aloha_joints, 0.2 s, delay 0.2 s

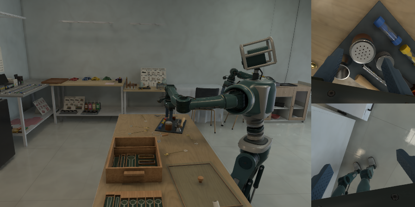R joints 103 89 -85 120 -82 92 -136, 372 -376 1164, 21 11 -97, -19 -97 -15, 110. L joints 81 48 -76 91 -97 97 99, 508 265 1072, 1 1 -100, 84 -54 1, 67. Torso joints 501. Base. Camera -416 1499 1577, 63 -74 -25, -76 -65 2
[1.412, 0.839, -1.329, 1.585, -1.689, 1.691, 1.726, 0.61, 1.796, 1.551, -1.483, 2.099, -1.425, 1.599, -2.371, 1.00, 0.501, 0.000, 0.000, 0.000]

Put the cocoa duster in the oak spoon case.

[1.342, 0.837, -1.350, 1.573, -1.723, 1.618, 1.718, 0.61, 1.796, 1.552, -1.483, 2.100, -1.425, 1.599, -2.371, 1.00, 0.501, 0.000, 0.000, 0.000]
